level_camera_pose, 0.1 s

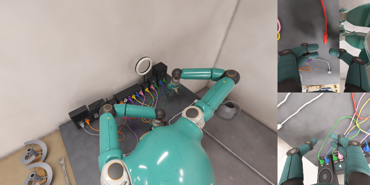R 211 849 785, -3 99 14, -98 0 -18, 34, tips 0 -26 146, 12 25 147, -12 25 146. L 42 940 487, -17 98 -7, 32 -1 -95, 24, tips 0 21 129, 12 -20 131, -12 -20 130. Base. Camera 994, -4 72 69, 100 6 0
R553712446497599514402500482034t500500500i500500500m500500500 L510735372483598493532499405024t500500500i500500500m500500500 B500500500

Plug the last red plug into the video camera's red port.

Rm500499500 L513740372483598493534499406024
